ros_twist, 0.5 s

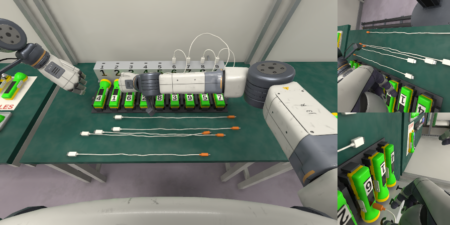R 616 160 118, 79 1 -61, -6 100 -7, 12, tips 15 29 124, 15 69 125, 7 44 73, -10 40 66, -21 39 60. L 517 336 196, 46 6 -89, 48 83 30, 14, tips 14 -26 124, 15 -67 125, 6 -44 74, -10 -40 66, -21 -39 59. Base. Head 0 55. Camera 122 1 606, 57 0 -82, 0 -100 0

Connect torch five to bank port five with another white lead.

right_twist: {linear: {x: -0.042, y: -0.226, z: 0.032}, angular: {x: -0.40, y: 0.40, z: 0.38}}
right_gripper: {position: 0.010}
right_thumb: {thumb_x: 0.000, thumb_y: 0.000, thumb_z: 0.000}
right_index: {index_x: 0.000, index_y: -0.003, index_z: 0.000}
right_middle: {middle_x: -0.002, middle_y: -0.002, middle_z: 0.002}
right_ring: {ring_x: 0.000, ring_y: 0.000, ring_z: 0.000}
right_little: {little_x: 0.000, little_y: 0.000, little_z: 0.000}
left_twist: {linear: {x: 0.014, y: -0.068, z: -0.032}, angular: {x: 0.27, y: 0.27, z: -0.27}}
left_gripper: {position: 0.014}
left_thumb: {thumb_x: 0.000, thumb_y: 0.000, thumb_z: 0.000}
left_index: {index_x: 0.000, index_y: 0.000, index_z: 0.000}
left_middle: {middle_x: 0.000, middle_y: 0.000, middle_z: 0.000}
left_ring: {ring_x: 0.000, ring_y: 0.000, ring_z: 0.000}
left_little: {little_x: 0.000, little_y: 0.000, little_z: 0.000}
cmd_vel: {linear: {x: 0.000, y: 0.000}, angular: {z: 0.000}}
head: {pan: 0.00, tilt: 0.00}
